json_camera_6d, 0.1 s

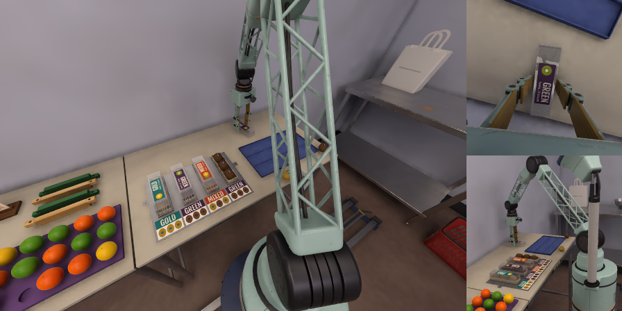R 57 -201 1026, 0 69 72, -78 45 -43, 68. Base. Head -30 46. Camera 1493, 0 -69 -72
{"arm": {"position": [0.057, -0.201, 1.026], "rotation": [0.626, 0.560, -0.542, -0.780, 0.451, -0.434], "gripper": 0.068}, "base": [0.000, 0.000, 0.000], "head": [-0.522, 0.804]}

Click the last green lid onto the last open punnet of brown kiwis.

{"arm": {"position": [0.057, -0.199, 1.027], "rotation": [0.626, 0.563, -0.540, -0.780, 0.452, -0.432], "gripper": 0.068}, "base": [0.000, 0.000, 0.000], "head": [-0.522, 0.804]}
